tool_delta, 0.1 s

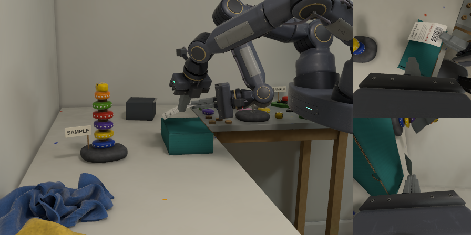R 63 280 1407, -98 16 9, -16 -99 -3, 0. L 19 266 1291, -24 84 49, 90 0 45, 0. Base. Camera 407, 0 22 97, 100 -1 0

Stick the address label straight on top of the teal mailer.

R528498491501502500501 L500500500500500500501 B500500500
